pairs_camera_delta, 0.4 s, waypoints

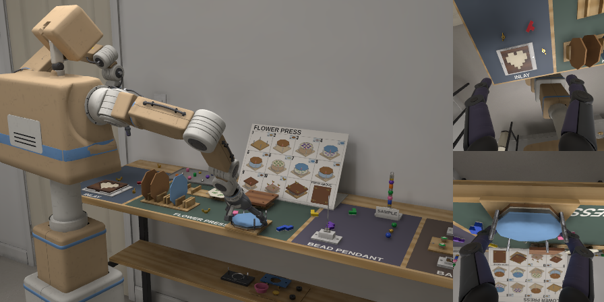R 73 234 1689, 32 63 71, -86 -13 50, 112, tips 0 -64 147, 0 64 147. L -451 -85 2009, 0 97 26, 78 16 -61, 126, tips 0 75 146, 0 -74 147. Base. Camera 692, -1 -97 -26

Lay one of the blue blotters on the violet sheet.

R: position x=+0 y=+5 z=+2 rotation rx=+0.2 ry=+0.0 rz=-0.4 grip=-15 thumb thumb_x=+0 thumb_y=+7 thumb_z=+1 index index_x=+0 index_y=-11 index_z=+2 | L: position x=+0 y=+0 z=+0
